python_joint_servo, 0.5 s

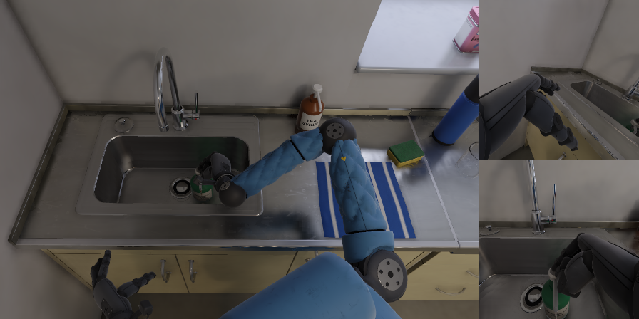R joints -49 141 53 116 -144 81 -17, 692 -238 -9, 61 19 -77, 48 -86 17, 0, tips 23 44 81, 23 46 123, 6 44 75, -13 40 67. L joints 38 6 -14 144 11 -92 68, 566 107 57, 44 -70 -57, -89 -44 -15, 96, tips 17 13 122, 29 -106 123, 6 -107 125, -18 -107 121. Torso joints 124. Camera 204 120 891, 39 -42 -82, -71 -70 3
right.servo_j([-0.859, 2.466, 0.927, 2.030, -2.508, 1.407, -0.303])
right.gripper.move(0.000)
right.move_thumb(0.023, 0.044, 0.081)
right.move_index(0.023, 0.046, 0.123)
right.move_middle(0.006, 0.044, 0.075)
right.move_ring(-0.013, 0.040, 0.067)
left.servo_j([0.669, 0.106, -0.241, 2.513, 0.184, -1.604, 1.184])
left.gripper.move(0.096)
left.move_thumb(0.017, 0.013, 0.122)
left.move_index(0.029, -0.106, 0.123)
left.move_middle(0.006, -0.107, 0.125)
left.move_ring(-0.018, -0.107, 0.121)
torso.move(0.124)

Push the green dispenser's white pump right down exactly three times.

right.servo_j([-0.909, 2.482, 0.896, 2.026, -2.561, 1.407, -0.247])
right.move_thumb(0.024, 0.044, 0.081)
right.move_index(0.023, 0.048, 0.124)
left.servo_j([0.670, 0.106, -0.242, 2.506, 0.184, -1.601, 1.183])
